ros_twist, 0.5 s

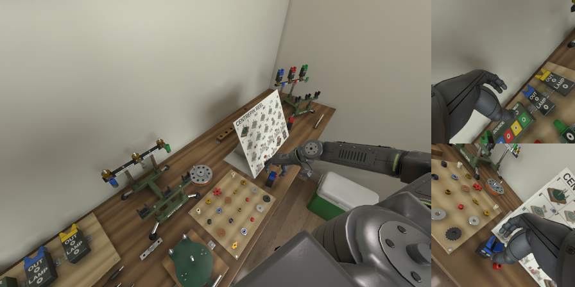R 356 -472 913, 0 0 -100, 87 50 0, 41, tips 12 13 105, 20 66 105, 5 67 105, -8 34 56, -18 33 50. L 444 409 1042, -1 0 -100, -99 -15 1, 44, tips 12 -11 105, 20 -67 105, 6 -68 105, -8 -34 55, -18 -33 50. Base. Head -30 43. Camera 122 -42 1476, 63 -37 -68, -51 -86 0

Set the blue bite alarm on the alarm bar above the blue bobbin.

right_twist: {linear: {x: 0.003, y: -0.001, z: -0.055}, angular: {x: 0.00, y: 0.00, z: 0.00}}
right_gripper: {position: 0.041}
right_thumb: {thumb_x: 0.000, thumb_y: 0.000, thumb_z: 0.000}
right_index: {index_x: 0.000, index_y: 0.000, index_z: 0.000}
right_middle: {middle_x: 0.000, middle_y: 0.000, middle_z: 0.000}
right_ring: {ring_x: 0.000, ring_y: 0.000, ring_z: 0.000}
right_little: {little_x: 0.000, little_y: 0.000, little_z: 0.000}
left_twist: {linear: {x: 0.000, y: 0.000, z: 0.000}, angular: {x: 0.00, y: 0.00, z: 0.00}}
left_gripper: {position: 0.044}
left_thumb: {thumb_x: 0.000, thumb_y: 0.000, thumb_z: 0.000}
left_index: {index_x: 0.000, index_y: 0.000, index_z: 0.000}
left_middle: {middle_x: 0.000, middle_y: 0.000, middle_z: 0.000}
left_ring: {ring_x: 0.000, ring_y: 0.000, ring_z: 0.000}
left_little: {little_x: 0.000, little_y: 0.000, little_z: 0.000}
cmd_vel: {linear: {x: 0.000, y: 0.000}, angular: {z: 0.000}}
head: {pan: 0.00, tilt: 0.00}
